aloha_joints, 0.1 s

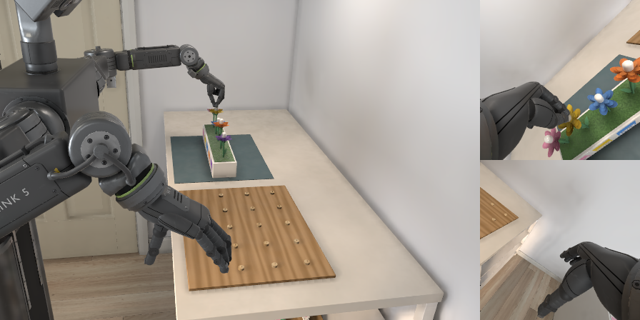R joints -65 72 93 125 88 -81 17, 358 -441 286, 0 0 -100, 100 0 0, 81, tips 13 -10 103, 18 89 104, 3 90 105, -11 90 102, -24 88 86. L joints 122 100 -117 89 88 -57 -6, 434 591 176, 1 1 -100, -100 -9 -1, 0, tips 13 -35 105, 20 -42 105, 5 -38 103, -8 -35 50, -18 -34 45. Torso joints 720. Base. Camera 376 -924 661, 9 90 -42, 100 -8 4
[2.123, 1.743, -2.044, 1.551, 1.538, -0.990, -0.105, 0.00, 0.013, -0.035, 0.105, 0.020, -0.042, 0.105, 0.005, -0.038, 0.103, -0.008, -0.035, 0.050, -0.018, -0.034, 0.045, -1.136, 1.254, 1.620, 2.188, 1.537, -1.410, 0.305, 1.00, 0.013, -0.010, 0.103, 0.018, 0.089, 0.104, 0.003, 0.090, 0.105, -0.011, 0.090, 0.102, -0.024, 0.088, 0.086, 0.720, 0.000, 0.000, 0.000]

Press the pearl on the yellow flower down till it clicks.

[2.107, 1.738, -2.073, 1.541, 1.549, -0.953, -0.111, 0.00, 0.014, -0.044, 0.102, 0.019, -0.038, 0.104, 0.005, -0.038, 0.104, -0.009, -0.035, 0.049, -0.018, -0.034, 0.045, -1.136, 1.261, 1.621, 2.188, 1.536, -1.414, 0.311, 1.00, 0.013, -0.010, 0.103, 0.018, 0.089, 0.104, 0.003, 0.090, 0.105, -0.011, 0.090, 0.102, -0.024, 0.088, 0.086, 0.720, 0.000, 0.000, 0.000]
